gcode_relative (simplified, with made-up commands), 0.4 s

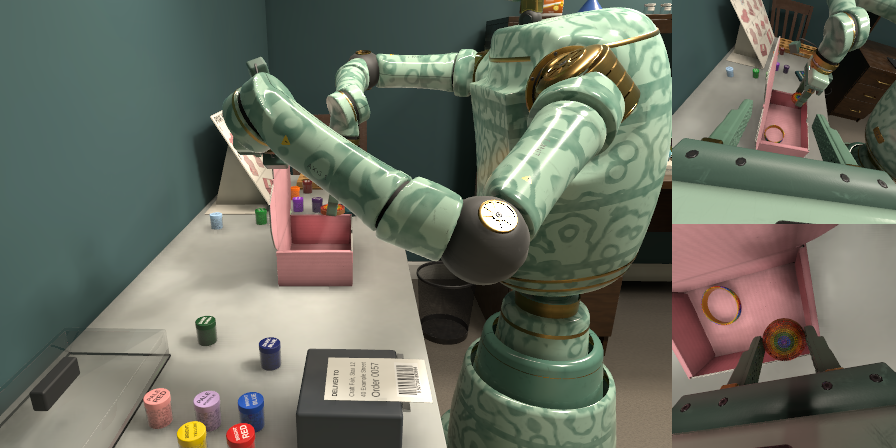R 452 -62 887, 17 -1 -99, 1 -100 1, 51. L 515 169 1054, 3 -92 -39, -100 -3 0, 75. Base. Camera 396 953 1207, 5 -94 -33, -100 -4 -1

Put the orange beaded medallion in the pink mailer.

T1 G91 G1 X6.7 Y56.2 Z-37.4 A0.0 B0.0 C0.0 S44.7
